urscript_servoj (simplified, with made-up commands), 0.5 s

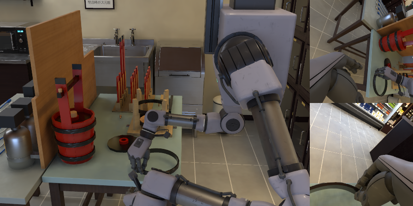R joints -14 2 109 31 -76 -58, 343 -198 27, -2 -3 -100, 55 83 -4, 0, tips 15 37 124, 21 52 126, 5 52 125, -11 40 61, -27 37 55. L joints -28 40 128 90 -60 55, 278 163 214, -30 -95 -8, -72 17 67, 96, tips 15 12 123, 26 -105 124, 5 -106 125, -16 -106 122, -40 -102 103. Torso joints 636. Base. Camera 177 979 795, 9 -93 -37, -100 -9 0
right: servoj([-0.2400, 0.0367, 1.9049, 0.5430, -1.3233, -1.0113])
right: rq_move(255)
right: set_thumb([0.015, 0.037, 0.124])
right: set_index([0.021, 0.052, 0.126])
right: set_middle([0.005, 0.052, 0.125])
right: set_ring([-0.011, 0.040, 0.061])
right: set_little([-0.027, 0.037, 0.055])
left: servoj([-0.4883, 0.6972, 2.2341, 1.5664, -1.0467, 0.9608])
left: rq_move(0)
left: set_thumb([0.015, 0.012, 0.123])
left: set_index([0.026, -0.105, 0.124])
left: set_middle([0.005, -0.106, 0.125])
left: set_ring([-0.016, -0.106, 0.122])
left: set_little([-0.040, -0.102, 0.103])
set_torso([0.636])
set_base([0.000, 0.000, 0.0000])

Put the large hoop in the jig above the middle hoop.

right: servoj([-0.2158, 0.3410, 2.1730, 0.8607, -1.5282, -0.8728])
right: set_thumb([0.020, 0.074, 0.104])
right: set_index([0.019, 0.032, 0.115])
right: set_middle([0.005, 0.035, 0.115])
right: set_ring([-0.011, 0.041, 0.057])
right: set_little([-0.027, 0.038, 0.053])
left: servoj([-0.4872, 0.6929, 2.2341, 1.5633, -1.0497, 0.9614])
set_base([0.000, 0.000, -0.0001])
